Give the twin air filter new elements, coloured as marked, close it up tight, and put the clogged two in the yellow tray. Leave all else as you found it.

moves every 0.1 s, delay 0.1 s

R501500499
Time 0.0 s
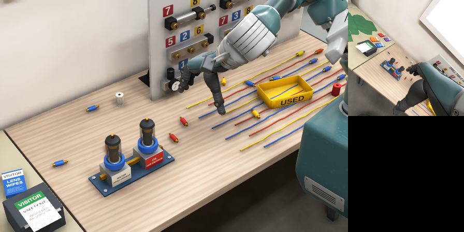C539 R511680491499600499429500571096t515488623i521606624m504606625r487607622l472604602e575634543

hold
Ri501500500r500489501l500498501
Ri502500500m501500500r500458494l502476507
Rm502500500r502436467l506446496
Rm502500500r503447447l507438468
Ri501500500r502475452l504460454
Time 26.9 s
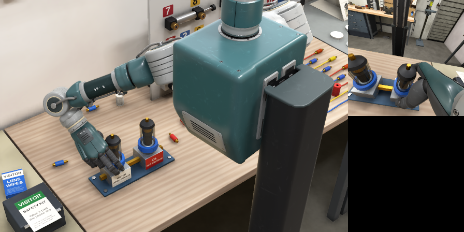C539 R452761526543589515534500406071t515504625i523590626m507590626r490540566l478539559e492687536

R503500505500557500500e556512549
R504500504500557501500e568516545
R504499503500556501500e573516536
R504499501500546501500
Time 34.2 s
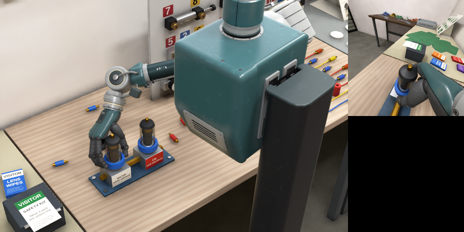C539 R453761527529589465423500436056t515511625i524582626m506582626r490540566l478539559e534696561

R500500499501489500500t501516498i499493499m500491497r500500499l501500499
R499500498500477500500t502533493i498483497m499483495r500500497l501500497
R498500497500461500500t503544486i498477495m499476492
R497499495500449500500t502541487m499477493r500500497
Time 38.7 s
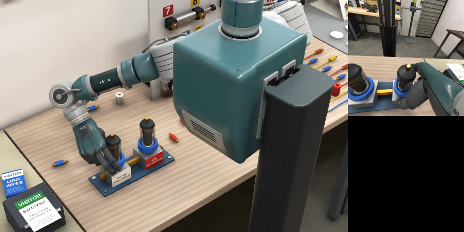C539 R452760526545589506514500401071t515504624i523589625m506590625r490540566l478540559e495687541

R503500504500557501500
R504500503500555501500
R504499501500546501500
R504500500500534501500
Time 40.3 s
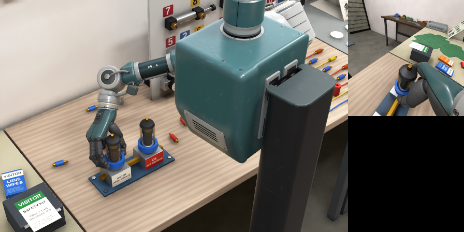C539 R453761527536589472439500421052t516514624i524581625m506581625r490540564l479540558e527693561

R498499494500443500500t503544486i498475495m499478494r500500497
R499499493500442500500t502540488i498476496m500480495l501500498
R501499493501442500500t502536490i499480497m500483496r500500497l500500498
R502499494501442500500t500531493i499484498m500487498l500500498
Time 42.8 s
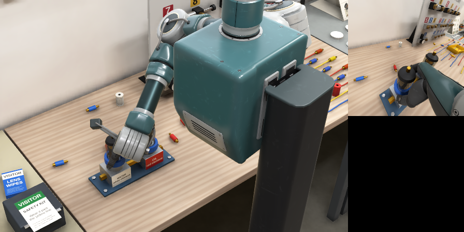C539 R454759526458589516534500594054t517512625i524581626m506581626r490543556l478542551e500676555

R500492499t500498500i500502500m500503500
R500484499499501497500t500494500i500505500m500506500r500499501l500499501
R497479500496501487500t499495500m500504500r500500503l500499504
R495479501492500476500t499498500i500502500m500502500r500499504l500499503
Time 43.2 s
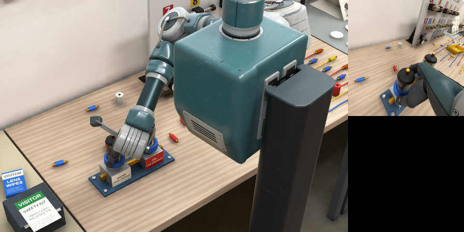C539 R454756526459590515535500594060t517509625i524584626m506584626r490543556l478541551e500675555

R494482501490500473500r501497505l501499505
R495485499490500476500t499501500r500498506l501499504
R497488499493500483500l501499504
R498490499496499489500
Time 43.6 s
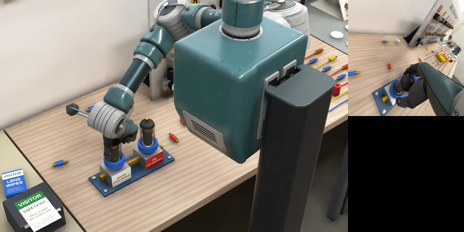C539 R454749527490599503535500594064t516507625i524586626m506586626r490540562l478540557e497667557

Rr500500502
Rl500500501
R500500499501501500500
hold
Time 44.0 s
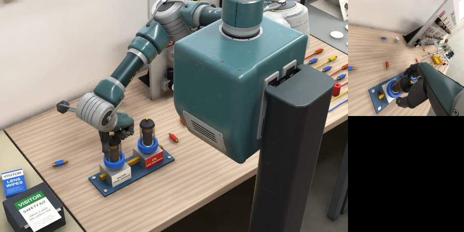C539 R454747526500600499534501594064t515507625i524586626m506586626r490540565l479539559e496666556

hold
hold
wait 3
R499499499
hold
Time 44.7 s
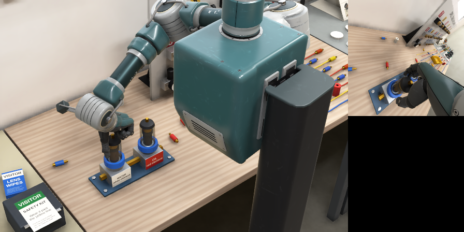C539 R453747526500600500535500594064t515507625i524586626m506586626r490540566l478539560e496666556

hold
R501500499
Rt500501500i500498500m500497500
Rt500507500i500493500m500491500
R500500499t500511500i500489500m500488500
Rt500510500i500489500m500488500
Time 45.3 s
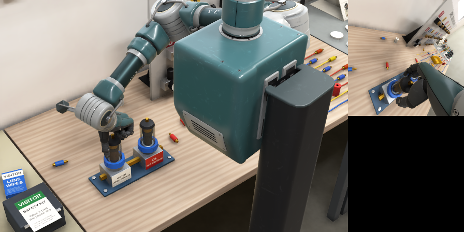C539 R453746526500600500535500594060t515509625i524584626m506583626r490540566l478539560e496666556

Rt500510500i500489500m500494500
Rt500509500i500494500m500494500
Rt500505499i499496499m500496499
Rt502521494i498489497m500488495r500500498l501500498
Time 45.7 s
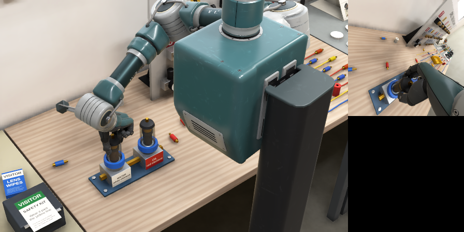C539 R453747527500600500535500594038t515519625i524573626m506572626r490540566l478539560e496666556

Rt503536487i497481494m499481492r500500497
Rt503535488i498482495m499483493l501500497
Rt503536487i498480494m499481493r500500497
Rt503534489i498481495r500500497l501500497
Rt503532490i498482495m500482494
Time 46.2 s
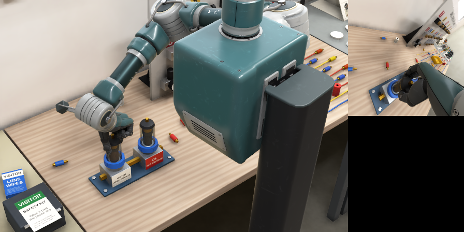C539 R453747526500600500535500594035t515521624i524571625m505571625r490540563l479539557e496666556

Rt502529491i498484496m500484495r500500497l500500498
Rt502525493i498486497m501486496l500500498
Rt501521494i498488497m501488496r500501497l500500498
Rt501519496i498489498m500489497l500501498
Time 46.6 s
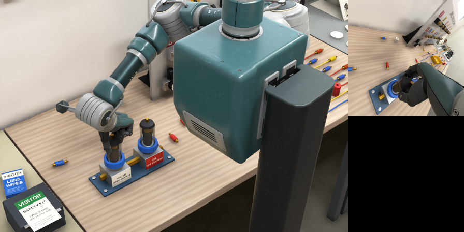C539 R453747527500600500535500594035t515520624i524571625m506571626r490540559l479539554e496666556

R500499499t500516497i498491498m500491497r500501498
R500497499r500501498l500501499
R501496498t501518496l500501499
R501494498t501520496i499490498m500490497r499501499
R501493499t501522495i499489498m499489497r499502499l500501499
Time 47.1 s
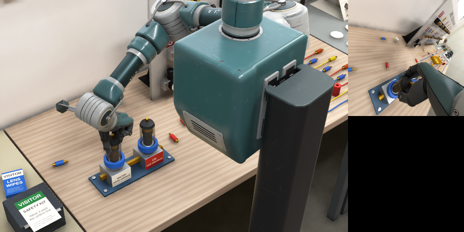C539 R453746527500600500535500594036t515519625i524571625m506570626r490541556l478541552e496665556

R500493499t501523494i499488497m499488496
R501493499
R501491498t501521495i498489497m500489496
R501489499
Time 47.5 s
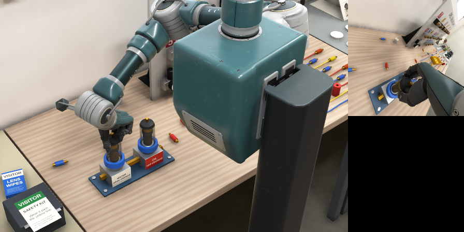C539 R453745527501600500535500594036t515519625i525571626m506570626r490543556l478542551e496665557

R501489498
R500486499
R499476499
R500467498500499500500e496472504
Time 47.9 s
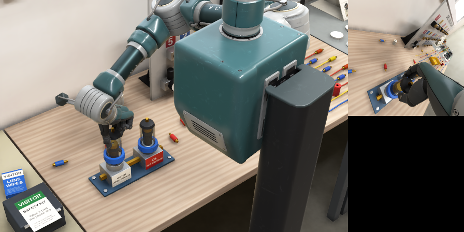C539 R454740526500600500535500594036t515519624i524570625m506570626r490543556l478542551e496662558

R500459490500493500500e491456501
R501459479500485500500e488452496
R501479462500471499500e483468486
R502504449500458499500e485505483
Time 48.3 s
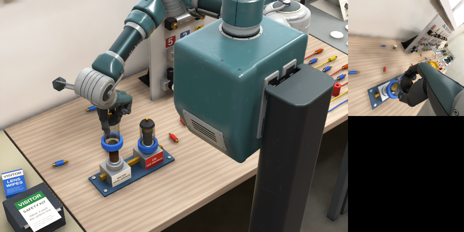C539 R453727524500600500529500596036t515519624i524570625m506570626r490543556l478542551e493647558

R502522446500451499500e494539488
R502531452499450500500e504553493
R502537461499452501500e507541497
R502541469499455501500e508529499
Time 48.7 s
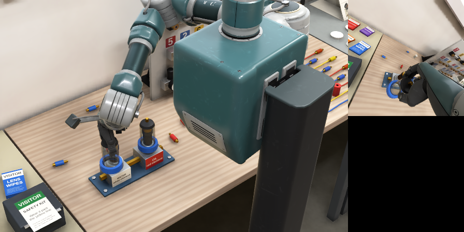C539 R454730503501600500463500593036t515519624i524570625m506570626r490543556l478542551e490656552

R501542477500461501500e507519501
R501540485500467500500e506511502
R501535492500475500500e505507503
R501529496499483500500e509512505
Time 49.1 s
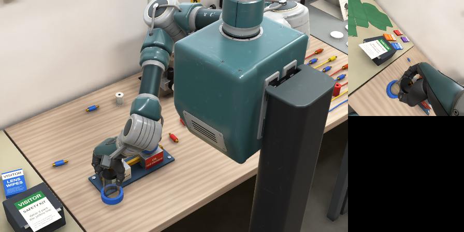C539 R454747493501600501419500558036t515519624i524570625m506570626r490543556l478542551e492665552

R501520499499492501500e511516505
R500512500e510514504
R500506499e506508502
R500502499500500500500e503503501
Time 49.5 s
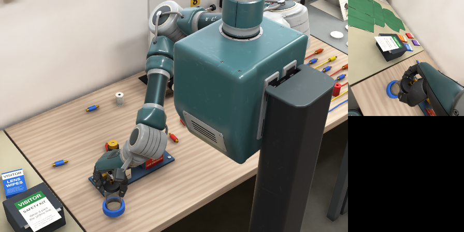C539 R455756492500600500411500545036t515519624i524570625m506570626r490543556l478542551e495670553

hold
hold
R500504499
R500510499
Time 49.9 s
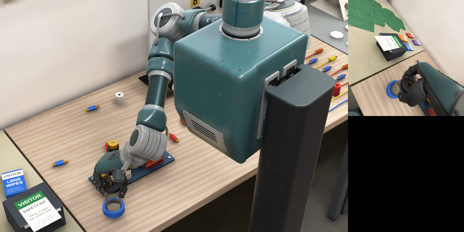C539 R455757492500600500410500545036t515519624i524570625m506570626r490543556l478542551e496671553

R500514499
R500515499
R501513499
R501511499
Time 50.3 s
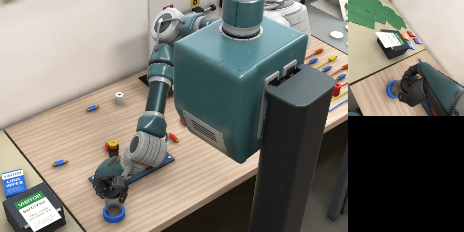C539 R454762492500600500411500545036t515519624i524570625m506570626r490543556l478542551e496674552

R500507499
R500505498
hold
hold
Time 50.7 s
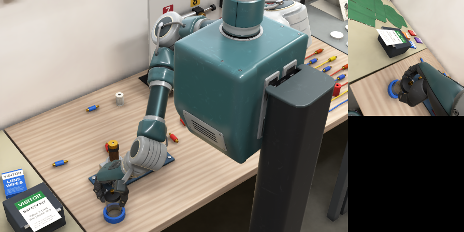C539 R455765492500600500411500545036t515519624i524570625m506570626r490543556l478542551e496676551

Rt501522495
hold
hold
R500501499
R500502499
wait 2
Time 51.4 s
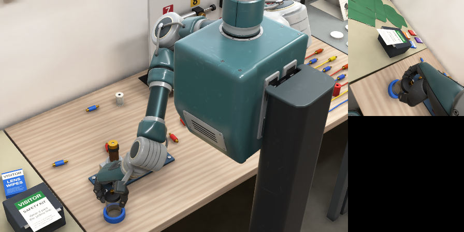C539 R454766492500600500411500545036t515519624i524570625m506570626r490543556l478542551e496676551

hold
R500501499
R500502499
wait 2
R501501499t501511498i499495499m500495498
R501500499t500499500i500499500m500499500
Ri500501500m500501500
Rt500499500i500501500m500501500
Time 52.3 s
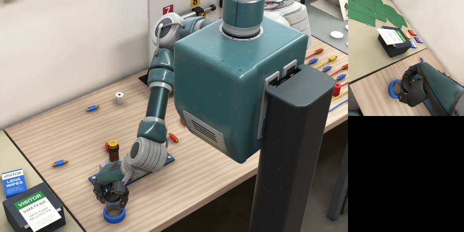C539 R454766492500600500411500545038t515517624i524571625m506570625r490543556l478542551e496677551

R500500499t500499500i500503500m500503500
R500499499t500498500i500503500m500503500
R500493499t500492500i500509500m500511500r500498504l500499503
R500484499t500489500i500513500m500514500r500499504
R500470500500504500500t500487500i499515500m500516500r500498507l501498506
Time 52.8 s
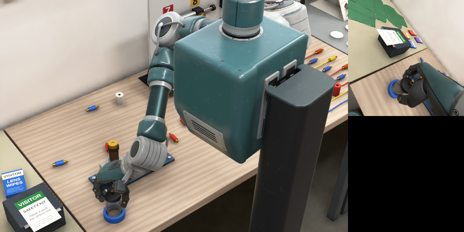C539 R455764492500600500410500545050t515513625i524577626m506578626r490542557l478541552e496676551

R500460500500510500500t500492500r500500504l501499504
R502461503499526501500r500500504l500500503
R503468507497541503500i500502500r500500502l500500502
R506476510497550503500r500500502e500517490
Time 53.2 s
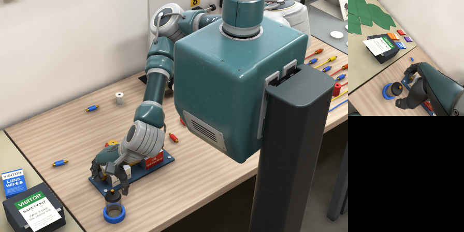C539 R455749493499600498424500565073t515503625i523590626m506591626r490541563l478540557e495672553

R507480513498552503500r500500502e494509488
R507483514499552504500l501500501e494507488
R506485515500552504500r500499501l501500501e493502490
R507488515501553504500r500499501e488489492
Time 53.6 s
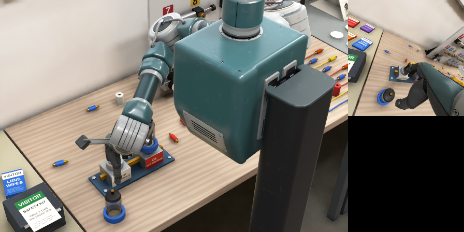C539 R457741499491600498486501599073t515502625i524591626m506591626r490541565l478540559e495676549

R507489515502553504500e485479495
R507490514503552504500e489481498
R507492514503552504500e496488502
R507492514503552503500e502494506
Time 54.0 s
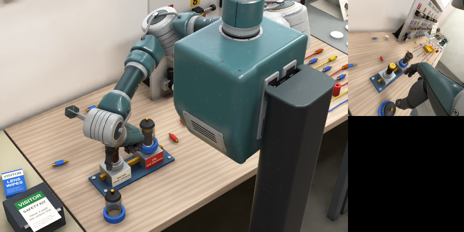C539 R460737506488599508556500583073t515502625i524591626m506591626r490540566l479540559e490671547

R506492515504552503500e506498509
R506493515504552502500e505491512
R506494515505552501500e502474515
R506494515505551500500e501463516
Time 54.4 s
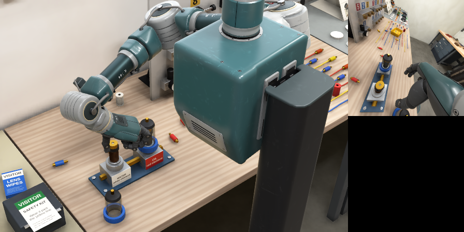C539 R463734512495598520597500523073t515502625i524591626m506591626r490540566l479540559e492668550

R505494515505551500500e509475519
R505495516504552499500e521492524
R506496517504552498500
R506496518504552497500
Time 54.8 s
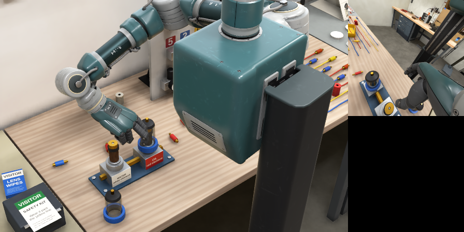C539 R465731519513596524588500452073t515502625i524591626m506591626r490540566l479540559e495659558

R506497518503551497500
R506497519503551497500
R507497519502551496500
R507497519501551495500
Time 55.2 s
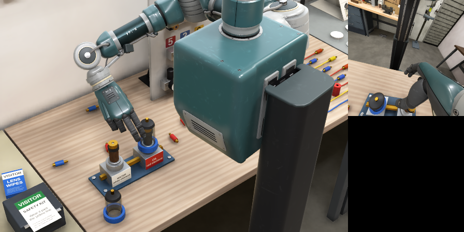C539 R468730527531594511533500405073t515502625i524591626m506591626r490540566l479540559e510660570

R508498520500551495500
R508499522500551496500
R509499522499550496500
R510500521498546497500
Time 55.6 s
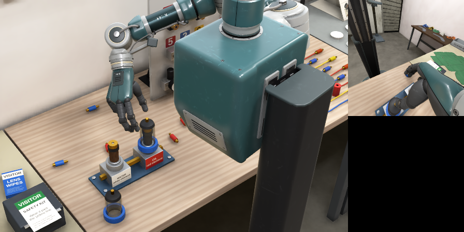C539 R471729535536592485461500408073t515502625i524591626m506591626r490540566l479540559e533660579

R510502519498541497500
R508504517499535498500
R507506514499529498500
R505510509499522499500
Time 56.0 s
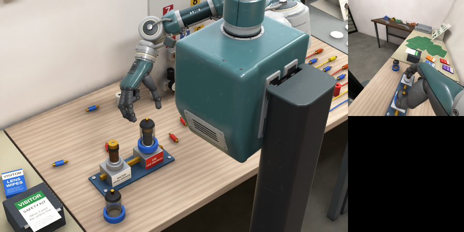C539 R475730543525590464418500442073t515502625i524591626m506591626r490540566l479540559e555659582

R503512504499515499500
R501511501499507500500
R500509499
hold
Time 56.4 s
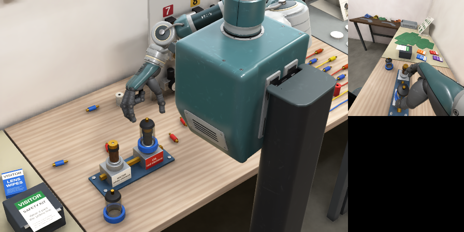C539 R476734545519589459409500458073t515502625i524591626m506591626r490540566l479540559e562659581

R500501498
hold
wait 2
R500506499t500501500i500501500
R500514499t501509500i500496500m500495499r500500499
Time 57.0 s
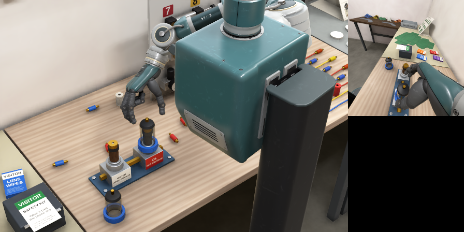C539 R476735545519589459409500458073t515502625i524591626m506591626r490540566l479540559e562660581

R500525498t500501500i500499500m500498500r500500501
R500533499t500506500i500497500m500497500r501500500
R500537499t500499500r500500501
R500537499501501500500
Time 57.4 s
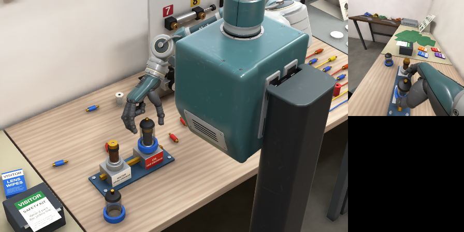C539 R476746545519589458409500458066t515507625i524588626m506588625r490540566l479540559e560665580

R500532498t500498500
R500527498
R500519499
R500512499
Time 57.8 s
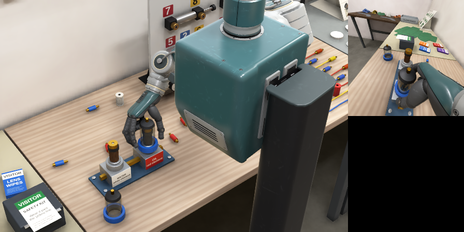C539 R476758545519589459409500459066t515506625i524588626m506587625r490540566l479540559e556673578

R500505499
hold
hold
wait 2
Rt500501500i500498500m501497500
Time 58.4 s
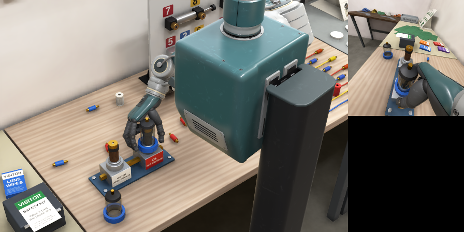C539 R476762545519589459409500459066t515506625i524588626m506587625r490540566l479540559e556675577

Rt500507500i500493500m501492500
Rt500511500i500489500m500489500
Rm500495500
Rt500503500i500501500m500501500
Rt501514498i499493499m500492498r500500498
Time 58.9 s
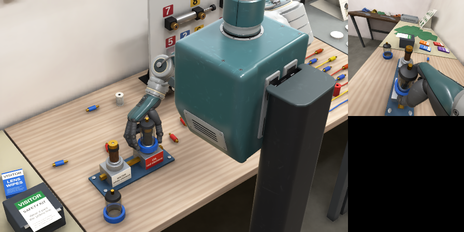C539 R475761545519589459409500459054t515512625i524581626m506581626r490540566l479540559e556675577

Rt502531493i499485497m499483495r500500497l500500498
R500500499500499500500t504544486i498476495m499476492
R499500499500494500500t504541487m499477493r500500497l501500497
R499499498500486500500i498476495m500476493r500500497
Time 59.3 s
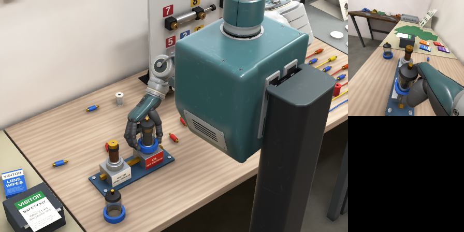C539 R476762545519589459409500458051t515515624i524580625m506581625r490540564l479540558e555675577

R498499498500473500500t502537489i498478496m500478495l501501498
R497500497500461500500t501532492i498482497m501481496r500500497l500500498
R497500496500450500500t501526494i498485498m500484497l500500498
R498499495500443500500t500521496i498488499m500487498r500501497l500500498
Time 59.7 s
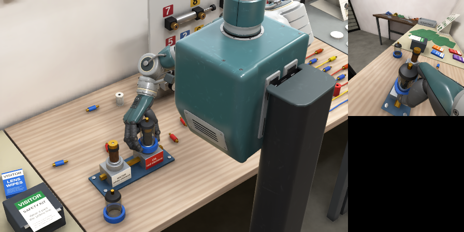C539 R475762545531589468429500430050t516515625i524580625m506580625r490540561l479540555e544677575

R499499495500439500500t499517497i499490499m500489498r500501497l500501498
R500499495500439500500t499515498i499491499m501490498l500501498
R501499495501439500500r500501498l500501498e444492474
R502499495501439500500t499520497i499488499m500488498e452492475
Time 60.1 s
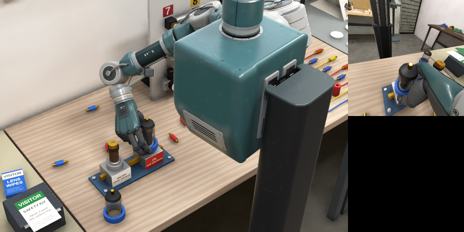C539 R475762544544590501503499400052t516514624i524580625m506581625r490541558l478541552e518677567

R503499496501438499500t500527495i499486498m500485497r500501499l500501499
R504499496500439499500t501530493i498484497m500483496r499501499
R504499497500439500500
R505499498500439500500t502529494m500484496r500501499
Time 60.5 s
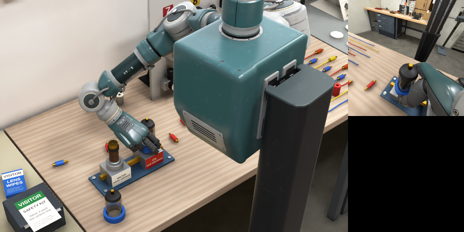C539 R476761544528589535578500438051t514514624i524580625m506580626r490542556l478542551e503673559

R506499499500439500500t502528494i499485498e495493499
R506499500500439500500e506500506
R506500501500440500500t502526495i499487498m501486497e519508513
R506500501500442500500t502525495i498488498e526509517
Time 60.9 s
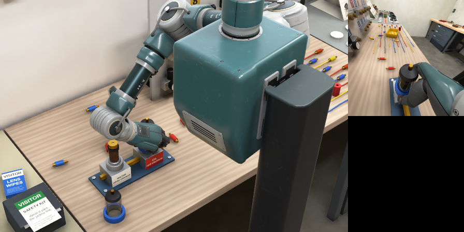C539 R476761544491589544598501520051t514513624i524579625m506580625r490543556l478542551e501670559

R504499501500452500500t502524496i498489498m500488497e524504516
R503499501501465500500t502523496e514495512
R502499500501481500500t501523496i499490499m500489498
Rt500524496
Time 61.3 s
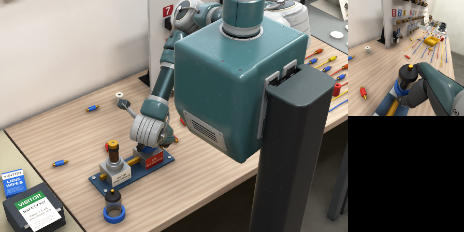C539 R476761544465589528563501578051t515512624i524578625m506579625r490543556l478542551e509671564

Rt500526495
Rt500526495i498489498m500488497
R501499499500500500500t500520497i499491499m500491498
R501499498t500507500i500497500m500497500
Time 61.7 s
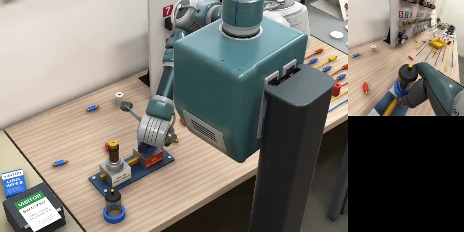C539 R476761544463589526558500581051t516512624i524579625m506579626r490543556l478542551e509670565

R501499497t500499500i500501500m500501500
Rt500499500i500501500m500501500
R501500497500503500500t500498500i500502500m500502500
R500500497500512500500t500498500i500502500m500502500
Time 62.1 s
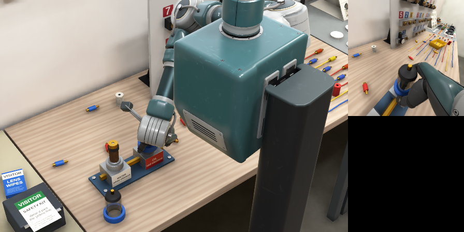C539 R477761544463589526558500582055t516510625i524581626m506581626r490543556l478542551e509670565

R499500497500524500500t499495500i500506500m500505500r500499501l500499501
R496499497500539500500t499493500i499509500m500509500r500497503l500500503
R495500497500550500500t499495500r500499505l500499503
R495500497501556500500r500499504l501498506
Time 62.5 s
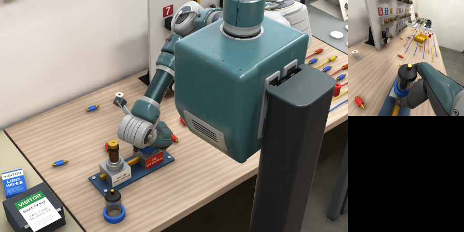C539 R476761544477589538586500552068t515505625i524588626m506587626r490541558l478541553e509675562

R496500498501557500500i500501500r500500507e496514489
R495500499501557500500l500500503e496505493
R495499501500557501500l500500502
R495500501500557501500
